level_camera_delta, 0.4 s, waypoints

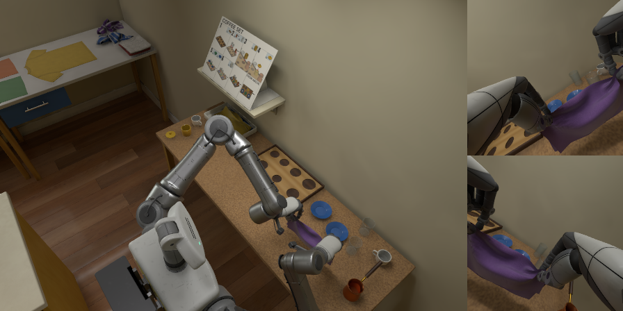R 345 1196 608, 22 94 26, 75 -33 57, 0, tips 17 39 135, 18 55 135, 7 48 68, -12 47 61. L 244 1196 747, 31 94 14, -77 33 -55, 0, tips 17 -41 133, 19 -57 134, 7 -49 68, -11 -47 60. Base. Camera 1360, -1 74 68, 100 1 0

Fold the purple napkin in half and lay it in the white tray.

R490500540501500500500t501516495i502488495m500500500r500500500 L490500540503500496500t501489496i501510496m500500500r500500501 B500500500
